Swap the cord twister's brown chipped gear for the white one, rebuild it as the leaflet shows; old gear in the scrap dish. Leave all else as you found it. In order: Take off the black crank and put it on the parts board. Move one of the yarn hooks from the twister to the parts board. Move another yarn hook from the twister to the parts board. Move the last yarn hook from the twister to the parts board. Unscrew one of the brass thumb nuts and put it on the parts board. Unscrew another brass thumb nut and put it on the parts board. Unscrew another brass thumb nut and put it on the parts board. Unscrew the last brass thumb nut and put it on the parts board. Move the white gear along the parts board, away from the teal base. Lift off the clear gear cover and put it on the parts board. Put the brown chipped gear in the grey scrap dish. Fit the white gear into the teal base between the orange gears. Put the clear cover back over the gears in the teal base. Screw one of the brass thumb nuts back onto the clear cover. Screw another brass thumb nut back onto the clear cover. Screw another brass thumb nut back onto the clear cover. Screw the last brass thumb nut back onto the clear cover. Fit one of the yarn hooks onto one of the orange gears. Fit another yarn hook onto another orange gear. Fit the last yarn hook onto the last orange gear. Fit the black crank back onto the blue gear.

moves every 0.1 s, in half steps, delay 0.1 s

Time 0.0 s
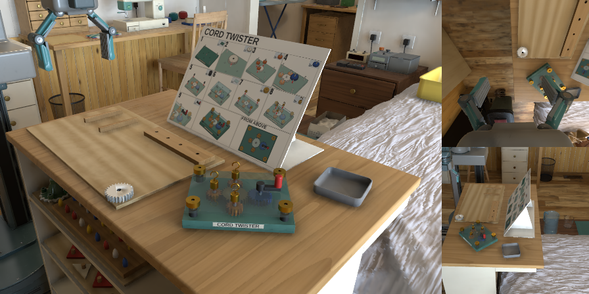C526 R443538402500600500569500573096e424487417

hold
R500494500
R500480500e500480500
R500462500e500462500
R500448500e500448500
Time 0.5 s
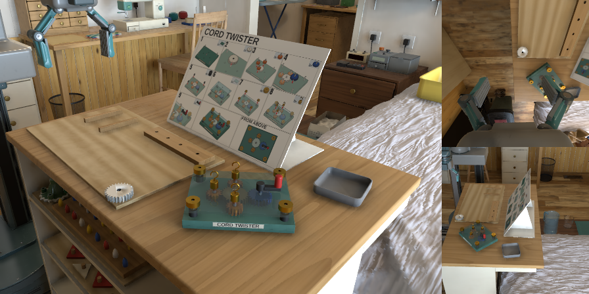C526 R443536402500600500569500573096e424486417

R500446500e500446500
R500452500e500452500
R500466500e500466500
hold
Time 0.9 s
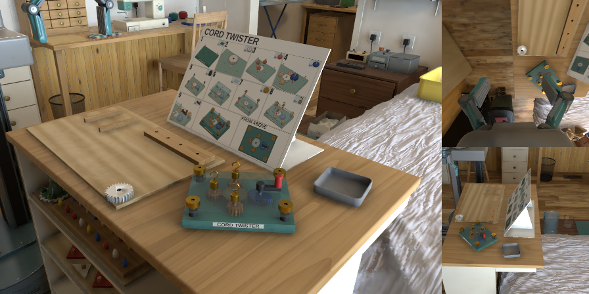C526 R443526402500600500569500573096e424477417

hold
hold
hold
B500507500
B500520500
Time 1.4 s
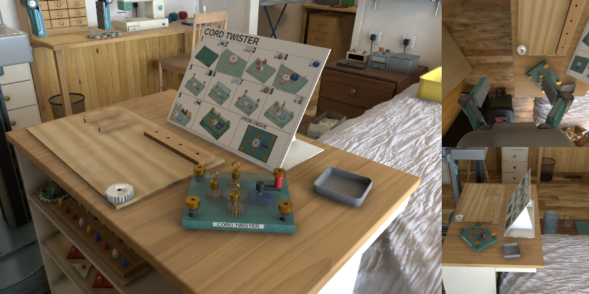C526 R443525402500600500569500573096e424475417

B501536500
B501548501
B500555501
B501556500
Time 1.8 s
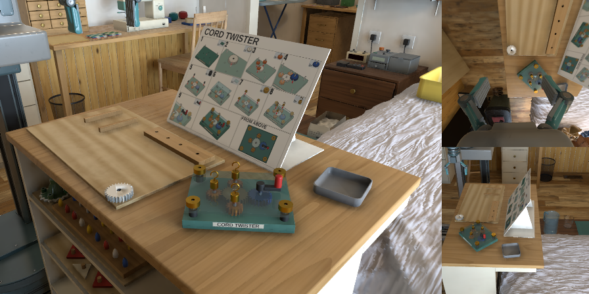C526 R455525414500600500568500573096e433475427

B502553500
B501547500
B500536500
B500521500
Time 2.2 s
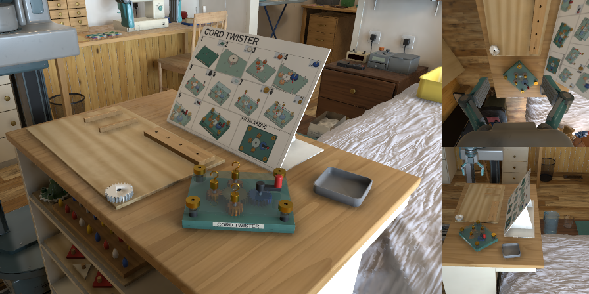C526 R471525431500600500568500573096e450475444

hold
hold
R497500499
hold
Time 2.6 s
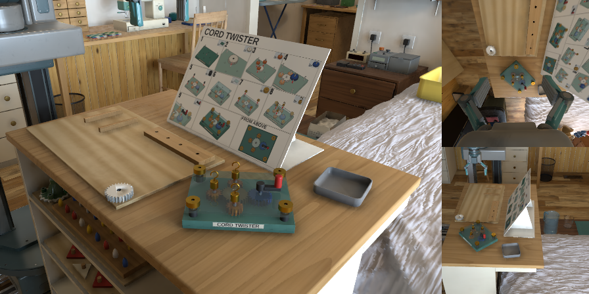C526 R472525432500600500568500573096e454475448

hold
hold
R515516488500494500495
R532536478501486502486
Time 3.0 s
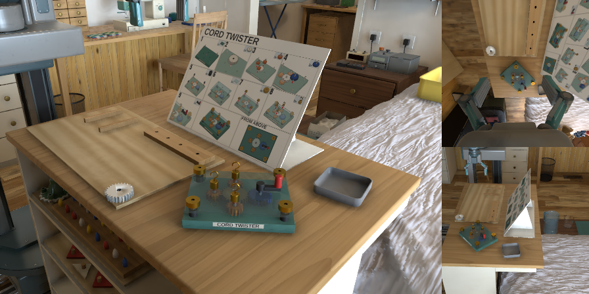C526 R473525433500600500568500573096e454475448

R554558462501478502500
R566572453503472501479
R573578449503470501500
R576580445503468501491
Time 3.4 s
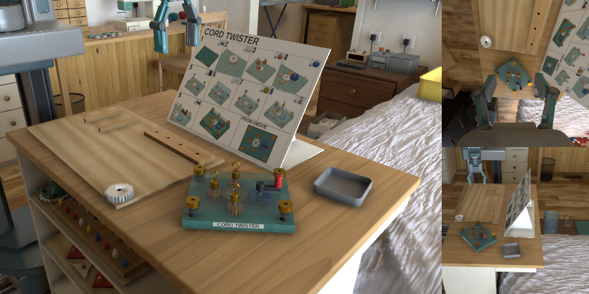C526 R482536426499600501558500582073e462482442

R576582445500468500500
R576582445499468498488
R577582447499468498500
R577582447499468498488
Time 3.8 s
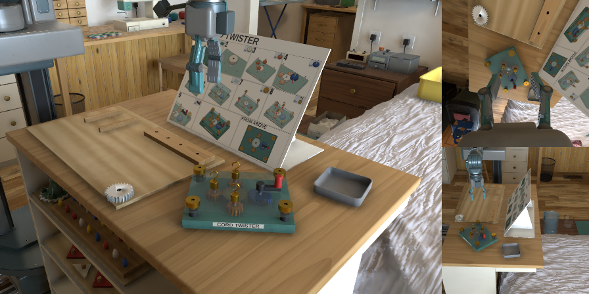C526 R496550416498600501540499592056e476494432

R577582447499468498500
R576582445499468498488
R574582446499468498500
R573578449499470498492
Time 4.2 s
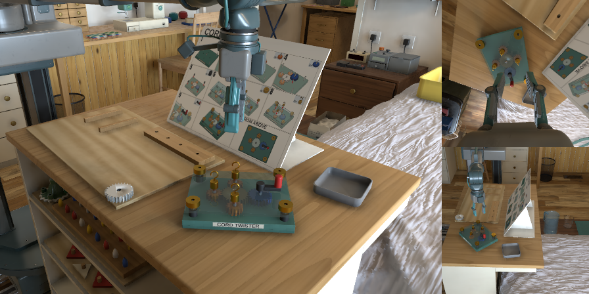C526 R510565407499600501521499598038e489507423

R561566457497474499500
R547550466497480499500
R527530480
R512512492499496498500
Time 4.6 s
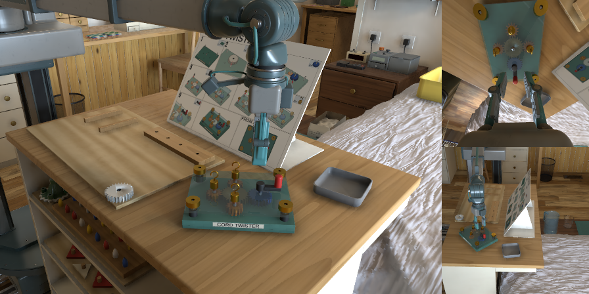C526 R520576399499600500506500600034e500518415

hold
hold
hold
hold
R501518502
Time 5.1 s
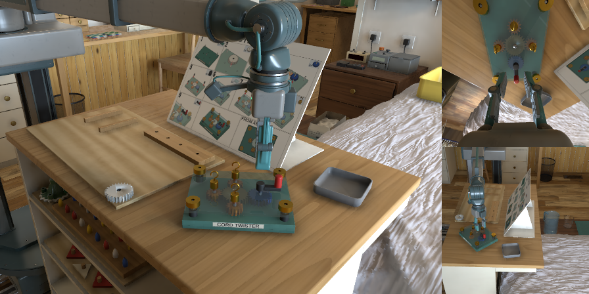C526 R521577399500600500505500600034e501520414

R503536501
R503556501
R503564501
R501556502
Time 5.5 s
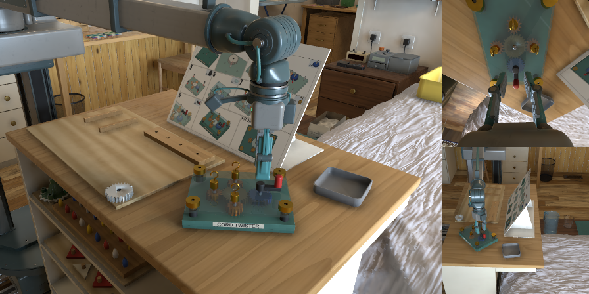C526 R521582399500600500505500600034e501524414

R500542500
R498524501
R498512501
hold
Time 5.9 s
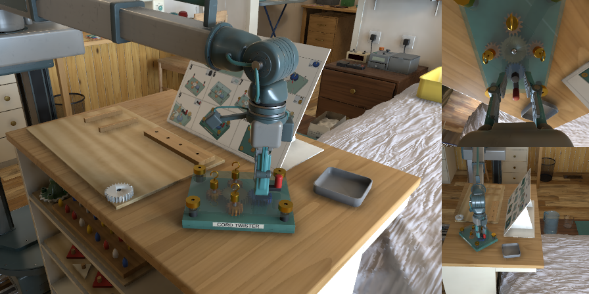C526 R521591399500600500505500600034e502532414

R500500500500500500466
hold
hold
hold
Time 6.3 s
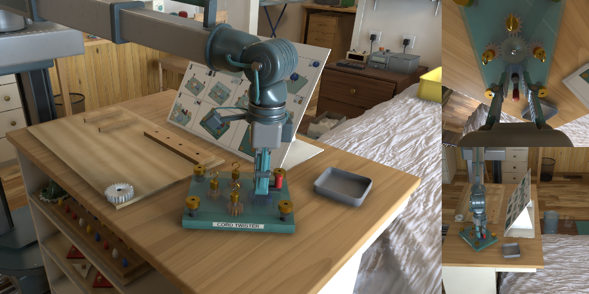C526 R521591399500600500505500600020e501532414

hold
hold
hold
hold
